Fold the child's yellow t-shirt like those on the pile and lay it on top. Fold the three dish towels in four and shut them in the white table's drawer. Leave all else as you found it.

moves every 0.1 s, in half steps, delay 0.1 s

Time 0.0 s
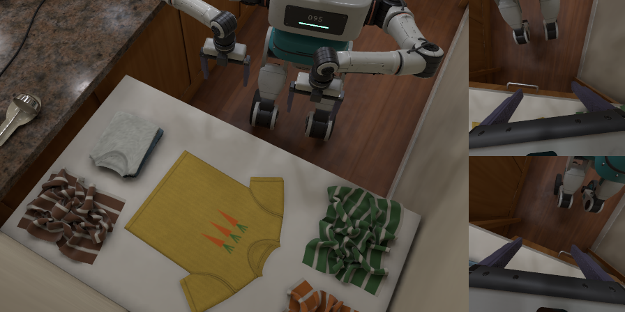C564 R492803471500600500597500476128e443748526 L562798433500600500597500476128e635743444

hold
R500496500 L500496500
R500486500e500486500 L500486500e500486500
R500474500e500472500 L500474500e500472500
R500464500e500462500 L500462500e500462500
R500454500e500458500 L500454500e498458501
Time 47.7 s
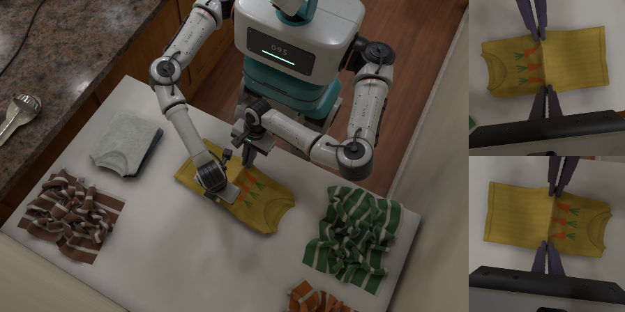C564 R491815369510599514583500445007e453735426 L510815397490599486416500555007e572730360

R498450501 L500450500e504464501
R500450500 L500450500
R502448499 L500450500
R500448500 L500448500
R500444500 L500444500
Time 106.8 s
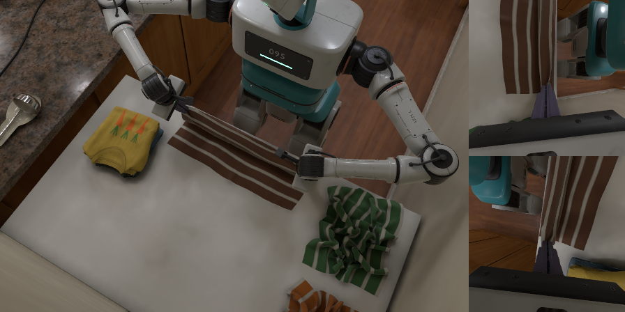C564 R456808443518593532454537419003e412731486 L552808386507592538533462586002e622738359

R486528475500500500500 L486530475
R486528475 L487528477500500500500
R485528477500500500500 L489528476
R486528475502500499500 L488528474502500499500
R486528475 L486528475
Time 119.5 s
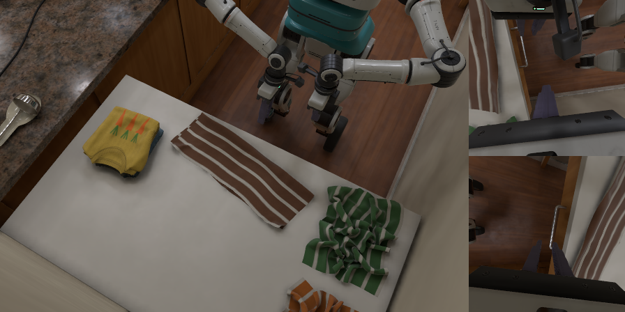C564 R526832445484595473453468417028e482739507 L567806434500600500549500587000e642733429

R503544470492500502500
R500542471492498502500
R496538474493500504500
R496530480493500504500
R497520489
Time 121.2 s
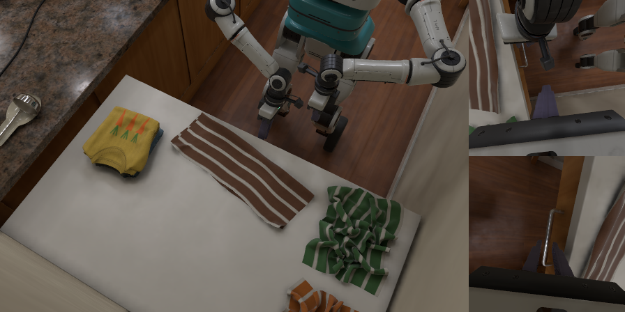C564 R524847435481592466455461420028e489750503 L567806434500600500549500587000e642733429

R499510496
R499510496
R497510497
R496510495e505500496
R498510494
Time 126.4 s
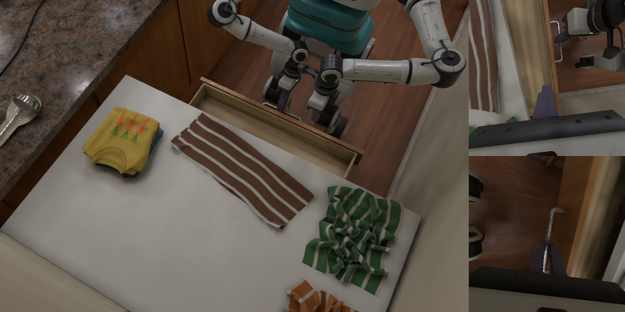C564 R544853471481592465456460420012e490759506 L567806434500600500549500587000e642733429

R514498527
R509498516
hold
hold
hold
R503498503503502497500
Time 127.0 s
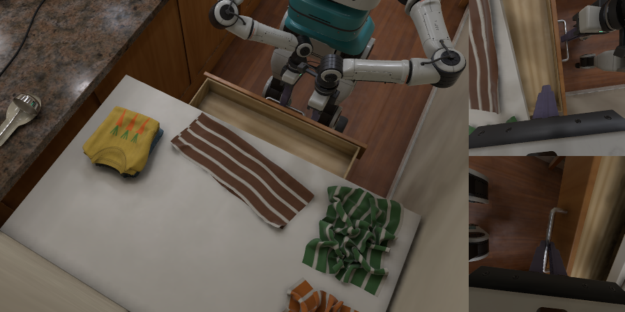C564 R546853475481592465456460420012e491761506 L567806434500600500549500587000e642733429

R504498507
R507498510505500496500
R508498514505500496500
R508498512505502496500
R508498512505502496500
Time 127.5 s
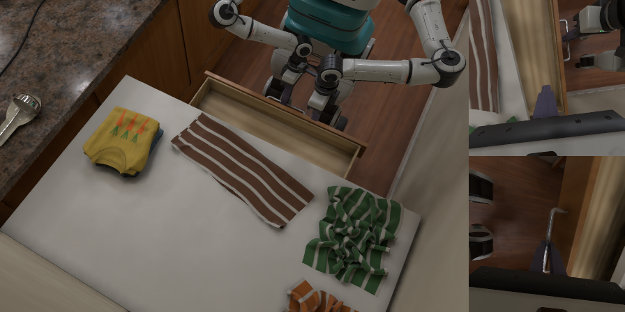C564 R548853477482593469455464418012e491761506 L567806434500600500549500587000e642733429

R508498512505500496500
R508498512505500494500
R508498512505502494500
R508498512505502496500
R508498512505502496500
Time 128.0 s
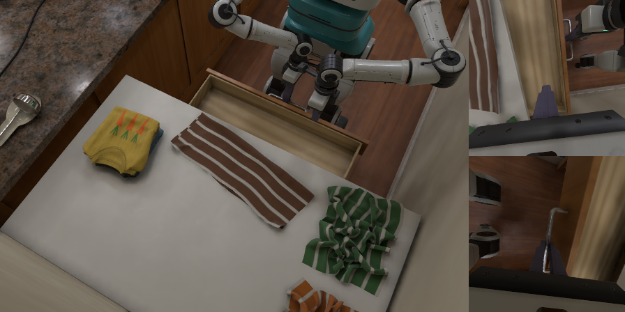C564 R549853480485595474454470417012e491761506 L567806434500600500549500587000e642733429

R508498512505502494500
R508498512505502494500
R508498512505502494500
R508498512505502494500
R508498512505502494500
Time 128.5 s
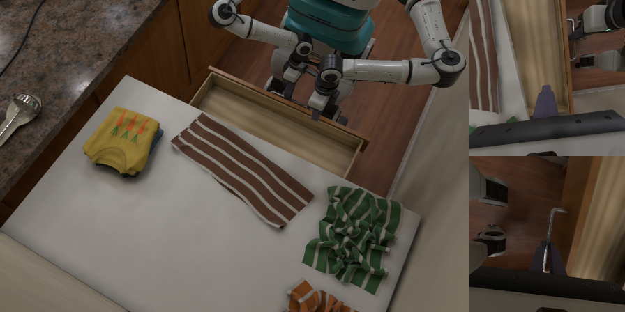C564 R551853483487597478453475415012e490761507 L567806434500600500549500587000e642733429

R508498512505502496500
R508498512505502496500
R508498512505502494500
R508498512505502494500
R508498512505502496500
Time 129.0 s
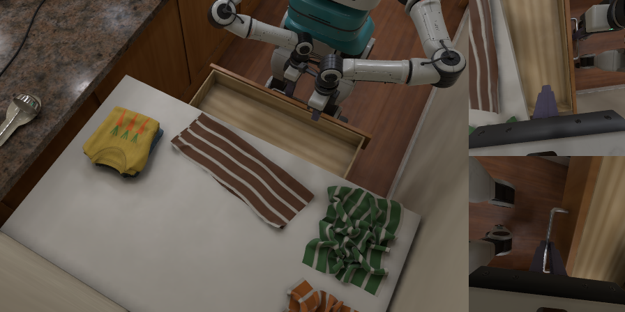C564 R553853486490598483452480414012e490761507 L567806434500600500549500587000e642733429

R508498512505502496500
R508498512505502494500
R507498510505502494500
R507498508
R506500507503502497500
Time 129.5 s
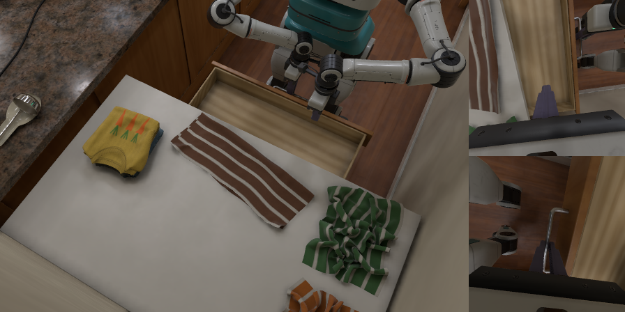C564 R555853489493599488452486413012e489762507 L567806434500600500549500587000e642733429

hold
hold
hold
R502500499499502498516
hold
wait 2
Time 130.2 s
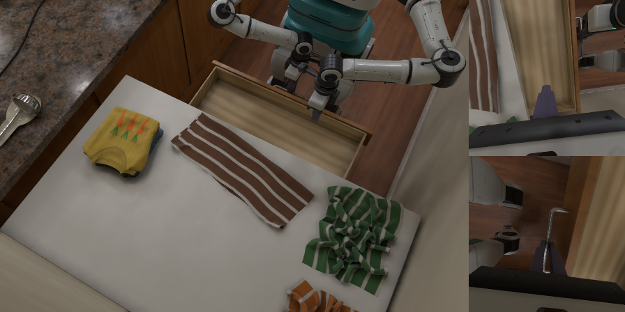C564 R555853490494599489452487413028e489762507 L567806434500600500549500587000e642733429

hold
hold
hold
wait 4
R498500499
hold
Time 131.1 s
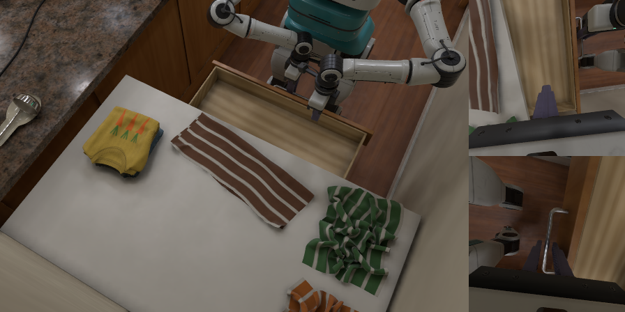C564 R555853489494599489451487414028e489762508 L567806434500600500549500587000e642733429

hold
hold
R501486502
R503470503
R504458505
R502450508501498502500e498468488
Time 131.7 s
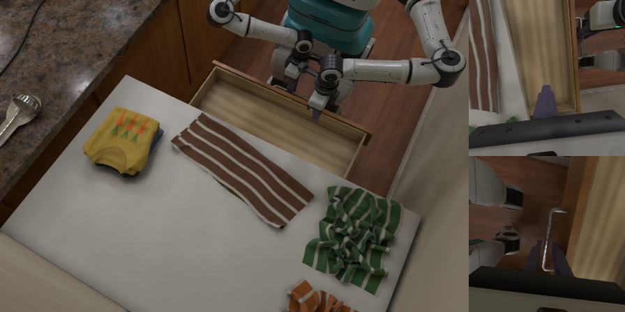C564 R555849490494599488451487414028e488759507 L567806434500600500549500587000e642733429

R504444507
R504446507
R502460506
R501474504
R501486502501500502500
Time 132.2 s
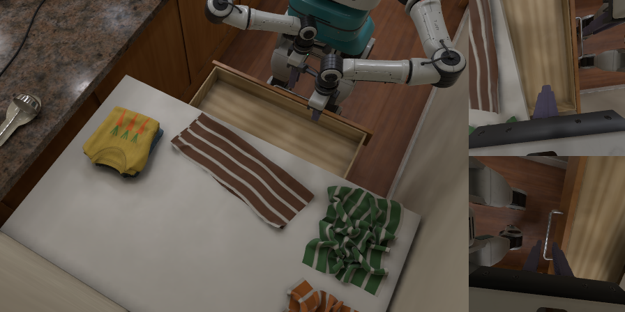C564 R556835492494599488452487413028e487752505 L567806434500600500549500587000e642733429

hold
hold
hold
R479486494499506498508 L503500497498508501536
R457468488499514498500 L507500496498516501500
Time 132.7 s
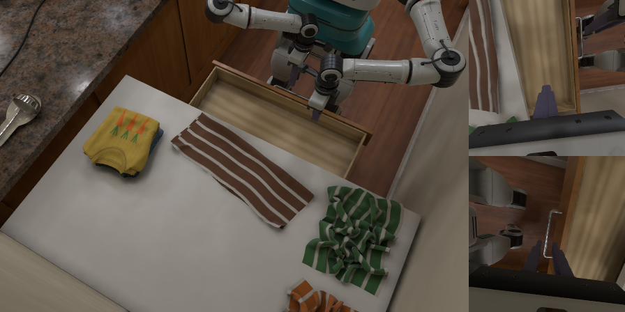C564 R556834492493599489452487414028e486751506 L567806434500600500550500587000e642733429

R438452483501522496500 L511500495498524501500
R425444479501528496500 L510500493496530501500
R421444474499530496500 L508498493496532501500
R426448470499530496500 L509498495496532501500
R434456468501530498500 L507500496496530501500
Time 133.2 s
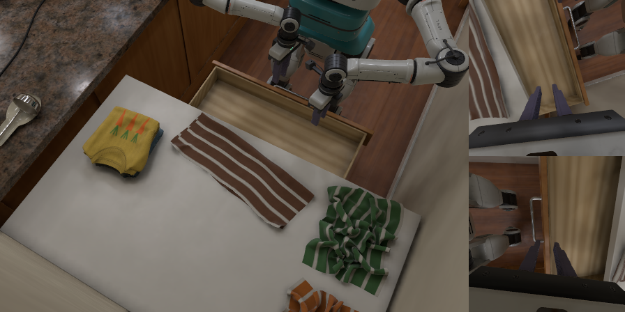C564 R537820486495599489432489428036e470741520 L570806432498600497571503571036e646732429

R443464463501530498500 L503502495496530499500
R453474456499530496500 L501502496494532500500
R460482451497530497500 L499500498494532502500
R467488447498532499500 L498500499496530501500
R470490442496532499500e509488487 L491500498496528499500
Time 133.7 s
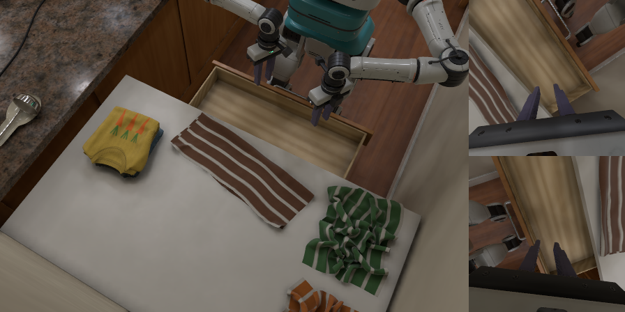C564 R523812474495599490413491451036e466737525 L570806431496600493589507546036e648733429

R470492442496532499500e509492487 L487502500494528500500
R470492442496532499500e509500487 L484502501494528500500
R472494442496532499500e510498484 L482504501494528500500
R471494440494530500500 L479504500494528500500
R474494441493530498500 L477504501494528500500
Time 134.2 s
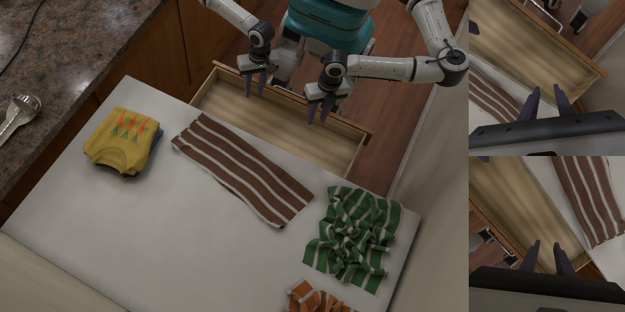C564 R514810458493599489402491481036e469736520 L566807431494599489598508519036e644733429

R474496443493532498500 L475504501494528500500
R475498445494532500500 L473506502494530500500
R477498446496532499500 L471506500494530500500
R480498448495532497500 L471504502494528500500e475496499
R481500451493530498500 L470504503494528500500e475496499
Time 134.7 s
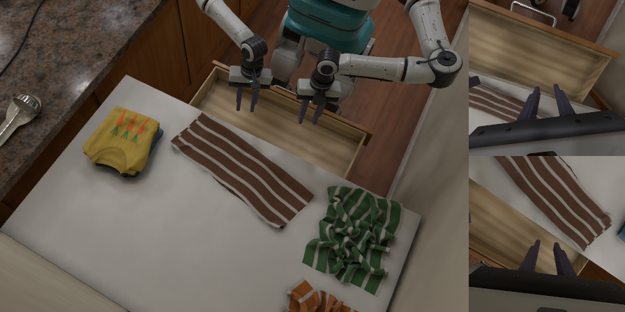C564 R508809442491599487401493512036e474737514 L559808432491598485599508491036e638733428

R484500453494530500500 L466506504494530500500e471500500
R489502451494530500500 L462508507494530500500e471502500
R495504449494528500500 L456504507492530500500e467498502
R500504450494528500500 L452504508492532500500
R503506449494530500500 L448506509491532498500
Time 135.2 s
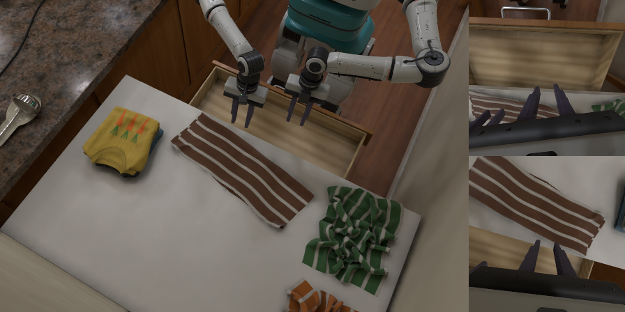C564 R504810429489598485408495540036e483739506 L548810433486597481592506462036e628732429

R507508448493530498500 L445508510491530498500
R512510448493528498500 L441510512492530500500
R512510450494526500500 L441508512492530500500
R512508463496522499500 L453506510494524500500
R508506477496514501500 L469504507496514501500
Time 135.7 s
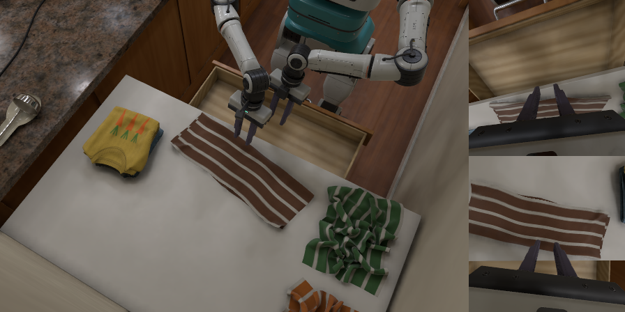C564 R507812415486598484423499563036e497741497 L532812437481596479577501436036e615734432

R503502489498506501500 L487502504498506501500
L496500501
hold
R500500500498500501500
hold
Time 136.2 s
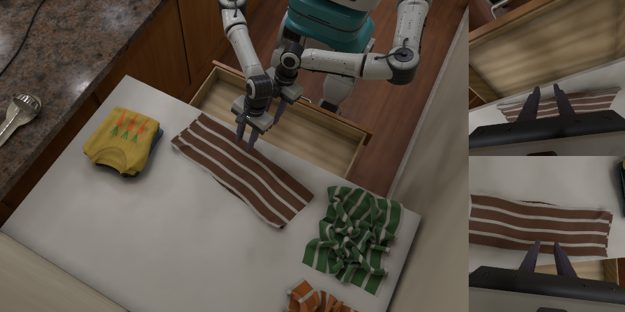C564 R508812413485598484426500567036e498741496 L529812437481596478574500433036e614734432

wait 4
L499500498
hold
hold
hold
B505500500
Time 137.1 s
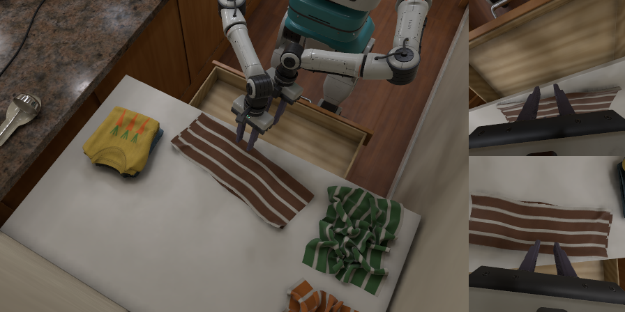C564 R508812413485597483426500567036e498741496 L529812437480596478574500433036e614734432

B517500500
B532500500
B544500500
B549500500
B547500500
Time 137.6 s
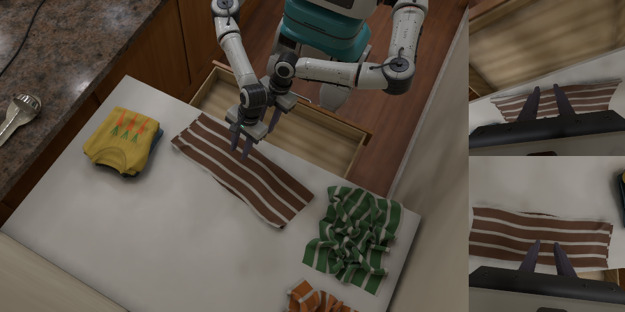C564 R500812399485597483426500567036e489741481 L522812424480596478574500433036e605734416

B538500500
B522500500
hold
hold
hold
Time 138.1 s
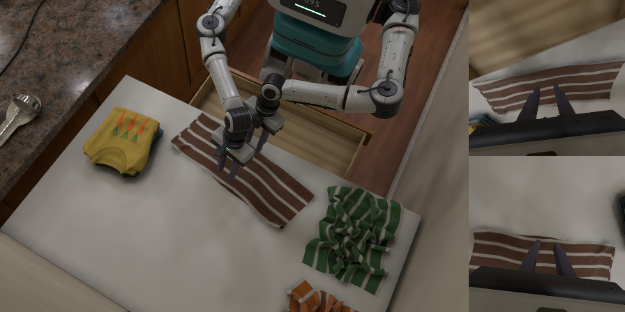C564 R493812387485598484426500567036e484741471 L515812411481596478574500433036e599734407

hold
hold
hold
R500510500 L500510500
R500524500 L500524500
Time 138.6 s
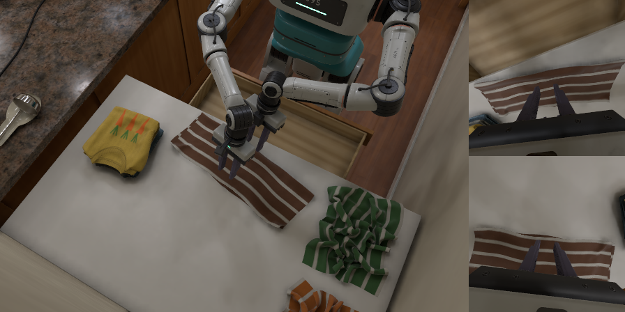C564 R493812388485597483426500567036e484741471 L515812412480596478574500433036e599734407

R501538502 L500538500
R502546501 L500546500
R502548499 L502548501
R501546502 L502546499
R500536500 L500534500
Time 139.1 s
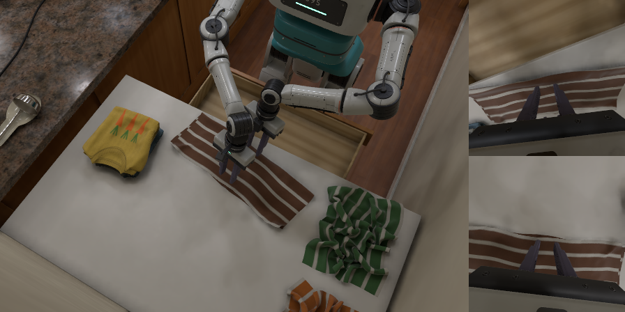C564 R493824388485597484426500567036e486747471 L515824412481596478574500433036e598741407

R502524499 L501524502
R500510500
hold
L500500500
hold
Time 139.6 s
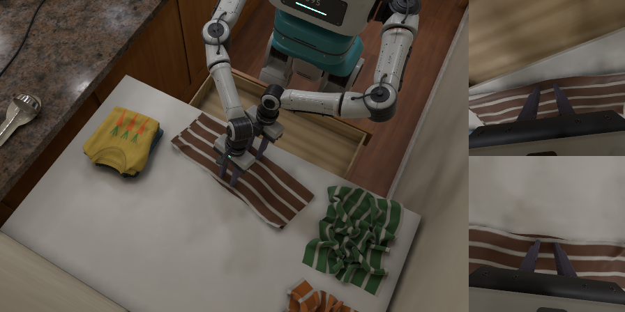C564 R493828388485597483426500567036e487749471 L515828412480596478574500433036e598742408

hold
hold
R502500501
L501500502
hold
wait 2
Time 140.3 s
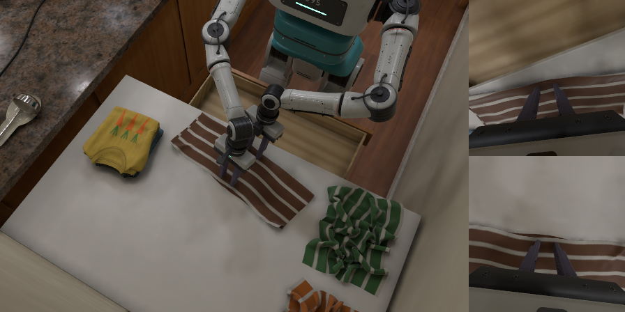C564 R494828388485597483426500567036e486749471 L515828412480596478574500433036e598742408

L500502500
R500504500 L500504500
R500506500 L499506498
R500508500 L499506498
R499506498 L498506501
R499506498 L498506501
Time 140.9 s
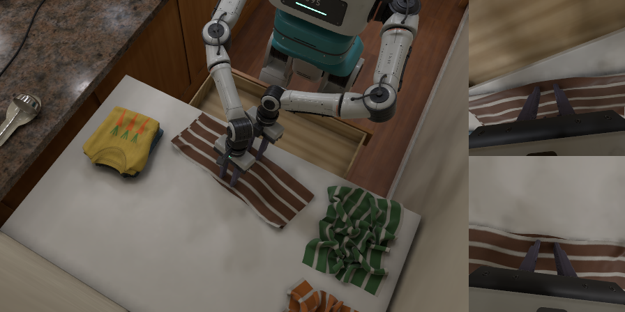C564 R494830388485597483426500567036e487750471 L515829412480596478574500433036e598743408

R499506498 L499506498
L499508498
R498508499
L500506500
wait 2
R498506501500500500497 L500506500500502500497
hold
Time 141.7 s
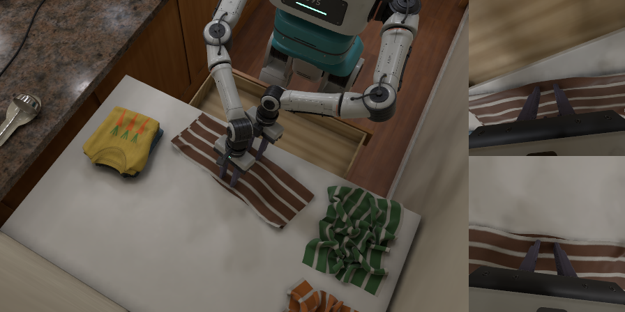C564 R494830388485597483426500567036e487750471 L515829412480596478574500433036e598743408

hold
R499508498 L500508500502500499497
R499508498500500500497
L500508500500500500497
R498508501500500500497
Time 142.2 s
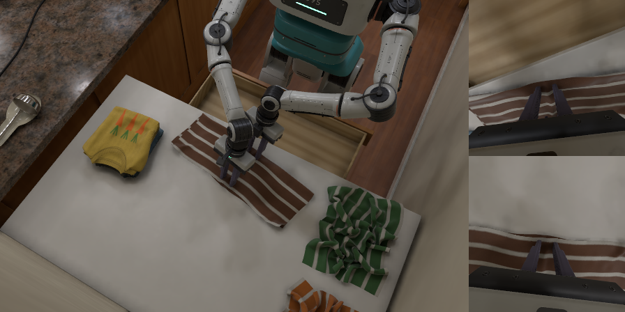C564 R494830388485597483426500567031e488750471 L515829412480596478574500433028e598743408

L500508500500500500497
R498508501500500500497
L502508499502500499497
R498508501500500500497
L502506499499500498497
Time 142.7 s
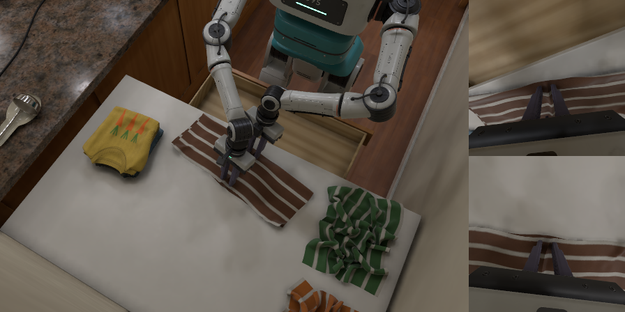C564 R493830388485597483426500567023e487750471 L515829412480595478574500433023e598743408

R500508500502500499497
L500508500502500499497
R500508500500500500497
L502508499500500500497
R498510501500500500497
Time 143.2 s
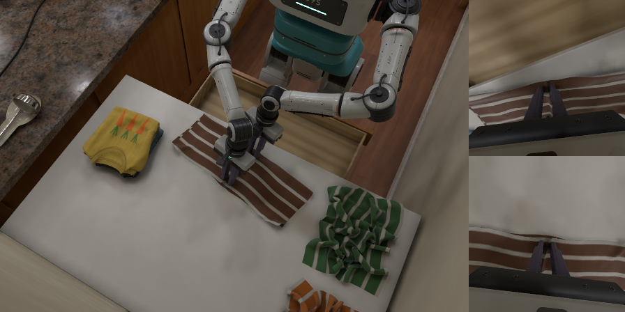C564 R494830388485597483426500567019e487750471 L515829412480596478574500433016e598743408

L500510500500500500497
R498508501502500499497
L500510500501500498497
R500508500500500500497
L502508499500500500497
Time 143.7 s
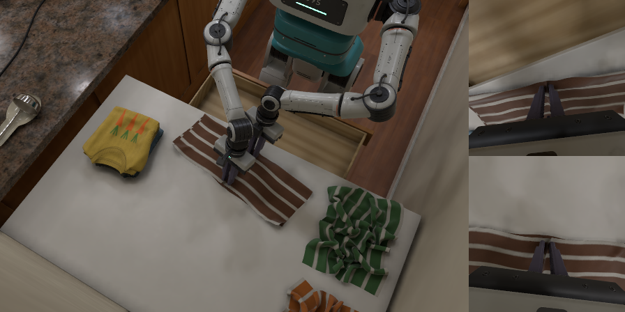C564 R494830388485597483426500567011e487750471 L515829412480596478574500433012e597743408

R498508501500500500497
L502510499502500499497
R498508501502500499497
L500510500500500500497
hold
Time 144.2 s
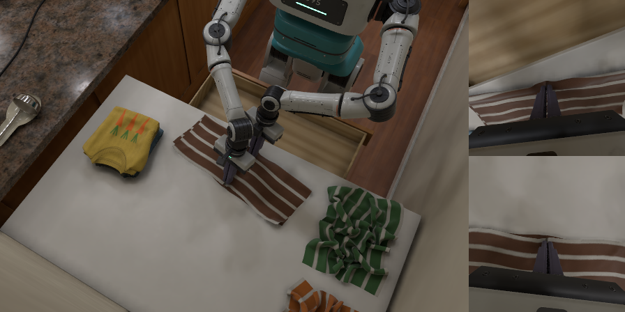C564 R493830388485597483426500567003e488750471 L515829412480595478574500433002e598743408

R500510500
hold
R500508500
L501510502502502499507
hold
hold
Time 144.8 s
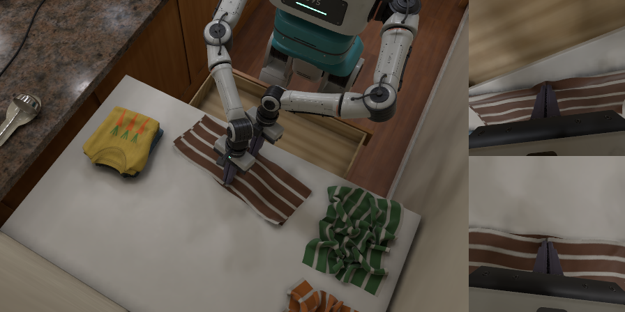C564 R493830388485597483426500567003e488750471 L515829412480595478574500433002e598743408

hold
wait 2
R500508500500500500531 L500510500502500499532
hold
R500506500 L502508501
hold
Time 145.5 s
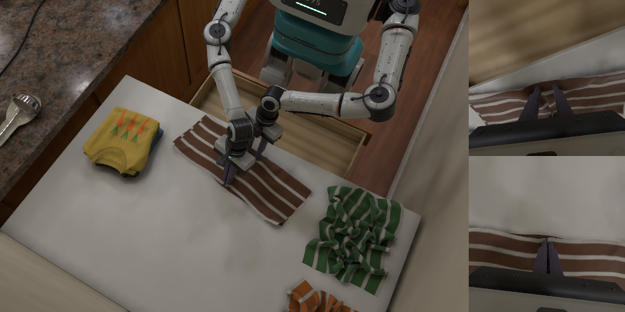C564 R493830388485597483426500567014e488750471 L514829412480595478574501432033e598743408

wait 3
R498508501
hold
hold
R498502501503500497500 L504504499505500494500
R499498502507500494500 L506500500508498491500
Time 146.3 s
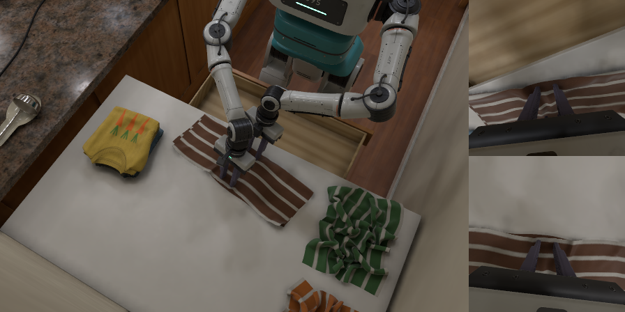C564 R493830388486598484426500567034e488750471 L515829412481596479574500432034e597743408

R501492502508502493500 L504494501508498491500
R501488502508500493500 L504490501508500491500
hold
R500498500 L500498500
R500500500
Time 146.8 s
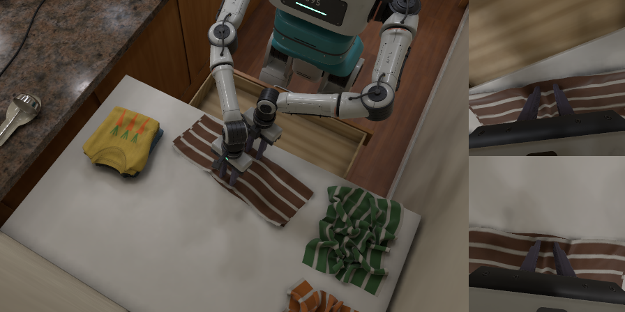C564 R494828388490599489426500567034e491749469 L516828412487598484574499433034e596742408

hold
R498500501500502500530 L500500500500500500526
hold
hold
hold
hold
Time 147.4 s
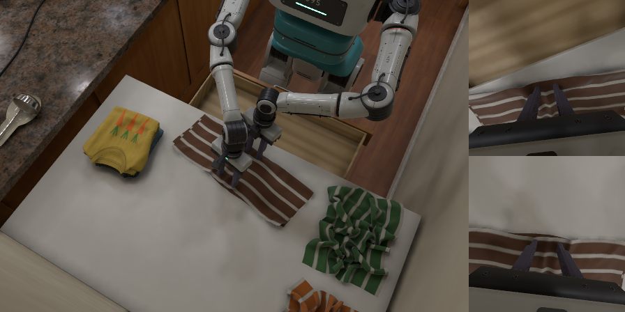C564 R493828388490599489426500568064e491749469 L516828412487598484574500433048e596742408

hold
R502502499
R502504499 L498504501
R500506500 L496506501
R500506500
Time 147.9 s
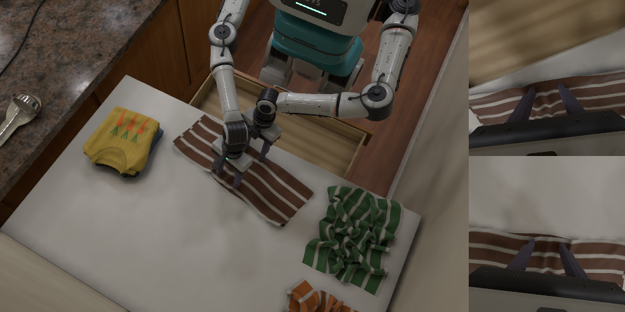C564 R494828388490599489426500568064e492749469 L515828412487598484574500433060e595743408

hold
hold
hold
R498502501 L500502500
R498506501 L500504500
R500508500 L499508498
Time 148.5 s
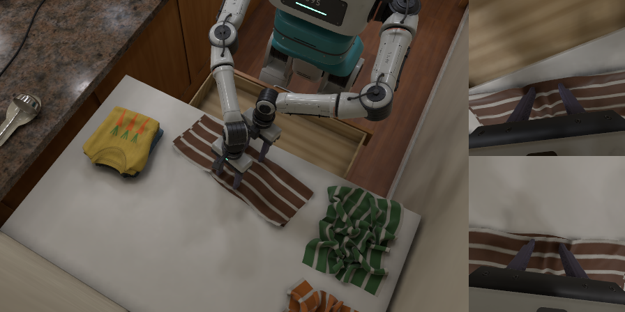C564 R493829388490599489426500568064e492750469 L515829412487598484574499433060e595743409

R499508498 L499508498
R499510498 L500508500
R499512498 L499510498
L499510498502500499500
hold
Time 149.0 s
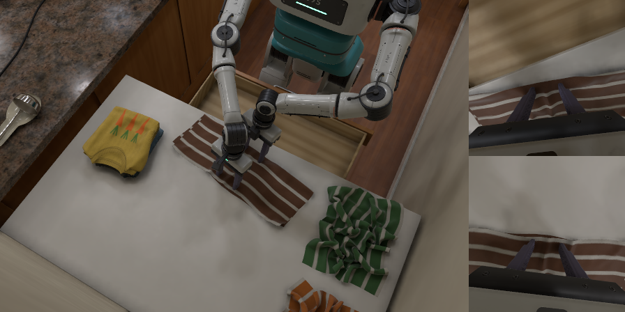C564 R493830388490599489426500568064e494750469 L515830412486598485574500433060e595743409

hold
R500510500
hold
hold
R500510500500500500497 L499510498500500500497
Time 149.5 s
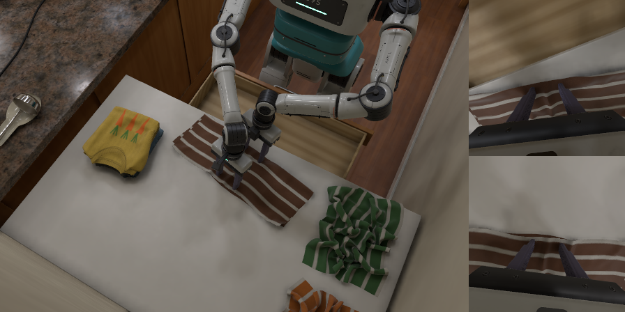C564 R493830388490599489426500568064e493750469 L515830412486598485574500433060e595744409

hold
hold
R499512498
L500508500500500500497
R500510500500500500497
